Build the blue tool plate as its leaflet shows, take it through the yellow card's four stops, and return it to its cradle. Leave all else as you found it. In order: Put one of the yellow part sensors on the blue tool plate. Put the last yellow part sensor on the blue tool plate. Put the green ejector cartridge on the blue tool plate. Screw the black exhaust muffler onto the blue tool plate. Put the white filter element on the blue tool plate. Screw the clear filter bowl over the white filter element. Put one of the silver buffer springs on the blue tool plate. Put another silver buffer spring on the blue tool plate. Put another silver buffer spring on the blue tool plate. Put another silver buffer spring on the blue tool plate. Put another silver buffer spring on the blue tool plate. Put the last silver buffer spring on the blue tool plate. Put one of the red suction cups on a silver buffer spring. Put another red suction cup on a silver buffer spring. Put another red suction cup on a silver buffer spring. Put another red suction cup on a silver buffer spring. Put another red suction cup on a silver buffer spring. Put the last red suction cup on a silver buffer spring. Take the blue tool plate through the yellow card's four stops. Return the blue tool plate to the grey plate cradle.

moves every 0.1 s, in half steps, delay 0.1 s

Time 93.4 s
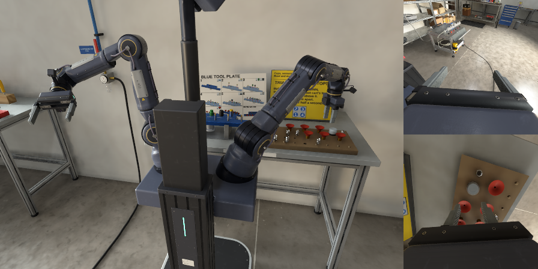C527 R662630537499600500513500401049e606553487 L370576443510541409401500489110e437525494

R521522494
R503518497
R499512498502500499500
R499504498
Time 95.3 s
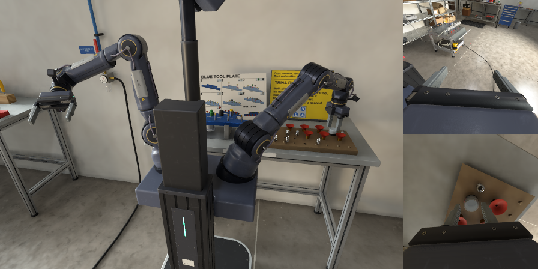C527 R667642537500600500523500403049e610560489 L370576443510541409401500489110e437525494

R499510498
hold
hold
R499498498500500500460
R499498498500500500460
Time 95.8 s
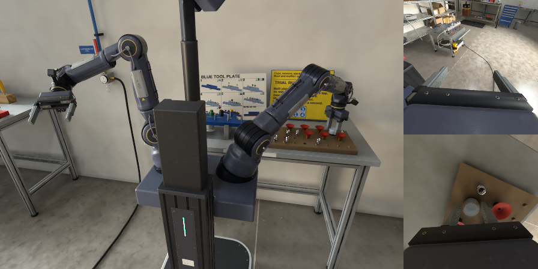C527 R667646537500600500523500403049e611561489 L370576443510541409401500489110e437525494

R499498498500500500460
hold
R499498498500500500460
R500498500500500500490
R500498500500500500490
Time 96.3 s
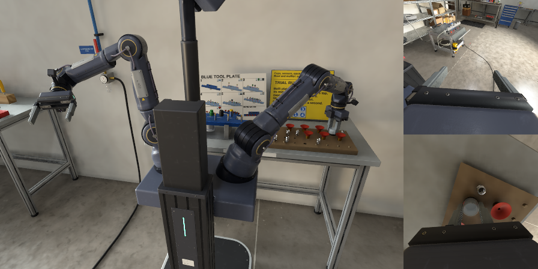C527 R667646537500600500523500403036e611561489 L370576443510541409401500489110e437525494

R499498498500500500490
hold
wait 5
R499484498
R499466498
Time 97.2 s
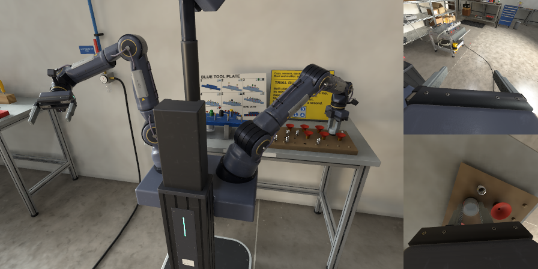C527 R667646537500600500523500403036e611561489 L370576443510541409401500489110e437525494

R499450498
R493442501500498500500
R471446506500488500500
R446454510500478500500
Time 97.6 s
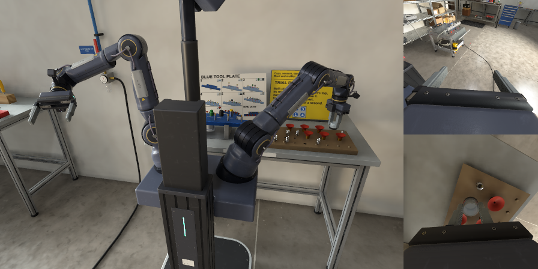C527 R667635537500600500524500403036e609558488 L370576443510541409401500489110e437525494

R419468517500474500500
R400474522500472500500
R392478523500470500500
R392478523501470502500
